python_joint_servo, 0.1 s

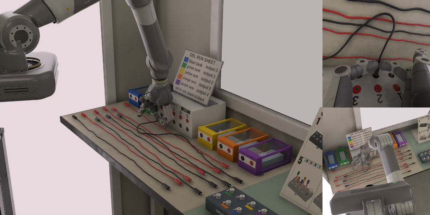R joints -21 62 12 95 -11 21 -94, 539 329 811, 2 17 -98, -51 85 14, 0, tips 0 -7 158, 30 103 174, 0 15 159, -30 103 174. Torso joints 888. Base. Camera 293 -1493 1590, 13 92 -36, 99 -14 -1
arm.servo_j([-0.375, 1.079, 0.204, 1.662, -0.197, 0.370, -1.635])
arm.gripper.move(0.000)
arm.move_thumb(0.000, -0.007, 0.158)
arm.move_index(0.030, 0.103, 0.174)
arm.move_middle(0.000, 0.015, 0.159)
arm.move_ring(-0.030, 0.103, 0.174)
torso.move(0.888)
base.move(0.000, 0.000, 0.000)

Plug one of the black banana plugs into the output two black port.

arm.servo_j([-0.378, 1.083, 0.202, 1.646, -0.199, 0.362, -1.634])
arm.move_thumb(0.000, -0.001, 0.154)
arm.move_index(0.030, 0.108, 0.170)
arm.move_middle(0.000, 0.005, 0.154)
arm.move_ring(-0.030, 0.108, 0.170)
